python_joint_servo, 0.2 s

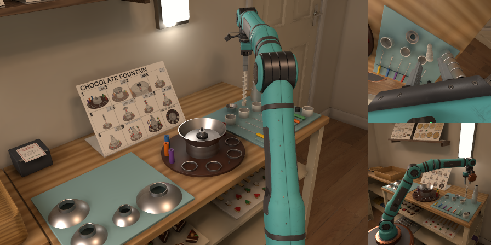R joints 53 25 64 0 91 97, 568 -673 210, 0 0 -100, 50 -87 0, 40. Camera -136 676 729, 56 -69 -47, -79 -61 -5
arm.servo_j([0.925, 0.437, 1.109, 0.001, 1.594, 1.691])
arm.gripper.move(0.040)

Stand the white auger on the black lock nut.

arm.servo_j([0.925, 0.434, 1.139, 0.001, 1.567, 1.692])
